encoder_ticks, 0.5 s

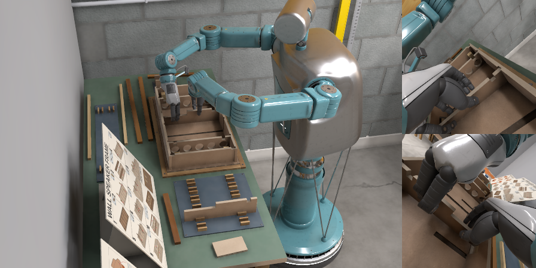R joints 97 26 -85 72 114 -64 -51, 578 -61 46, 0 3 -100, 1 100 3, 18, tips 15 30 124, 21 63 126, 4 63 125. L joints 109 16 -99 90 111 -49 -23, 481 -64 64, -1 1 -100, 1 100 1, 18, tips 15 -30 125, 21 -63 125, 4 -63 125. Torso joints 219. Base. Camera 774 1548 1197, -15 -78 -61, -98 18 1
3149,2348,1076,2867,3343,1319,1469,18,15,30,124,21,63,126,4,63,125,3287,2226,918,3069,3308,1495,1784,18,15,-30,125,21,-63,125,4,-63,125,219,0,0,2048

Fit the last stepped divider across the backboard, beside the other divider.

3216,2543,1076,3099,3321,1337,1641,20,15,29,124,21,64,126,4,64,125,3322,2389,942,3170,3356,1436,1725,19,15,-30,125,21,-65,125,4,-64,125,219,0,0,2048
